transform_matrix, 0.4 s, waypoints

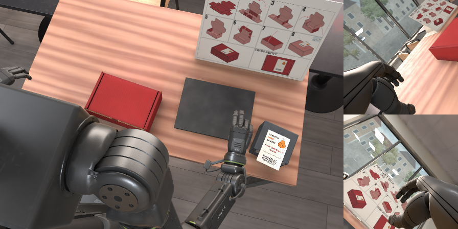R 339 -402 946, 84 -1 -54, 54 11 84, 32, tips 13 17 105, 20 62 105, 5 62 105, -8 34 56, -18 33 50. L 265 301 942, 32 -13 -94, -87 35 -34, 47, tips 13 -10 105, 18 -69 105, 3 -69 105, -11 -69 102, -23 -70 92. Base. Camera 42 -282 1812, 28 9 -95, 28 -96 -1
right matrix: -0.049 0.538 0.841 0.339 0.994 0.106 -0.010 -0.402 -0.094 0.836 -0.541 0.946; gripper: 0.032; thumb: 0.013 0.017 0.105; index: 0.020 0.062 0.105; middle: 0.005 0.062 0.105; ring: -0.008 0.034 0.056; little: -0.018 0.033 0.050
left matrix: -0.376 -0.870 0.319 0.265 -0.926 0.353 -0.130 0.301 0.000 -0.344 -0.939 0.942; gripper: 0.047; thumb: 0.013 -0.010 0.105; index: 0.018 -0.069 0.105; middle: 0.003 -0.069 0.105; ring: -0.011 -0.069 0.102; little: -0.023 -0.070 0.092
base: 0.000 0.000 0.000

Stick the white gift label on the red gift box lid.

right matrix: -0.049 0.538 0.841 0.339 0.994 0.104 -0.008 -0.404 -0.092 0.836 -0.541 0.945; gripper: 0.031; little: -0.017 0.033 0.050
left matrix: -0.375 -0.871 0.318 0.265 -0.927 0.352 -0.127 0.300 -0.001 -0.342 -0.940 0.942; thumb: 0.013 -0.009 0.105; index: 0.018 -0.070 0.105; ring: -0.010 -0.068 0.102
base: -0.003 -0.012 -0.198
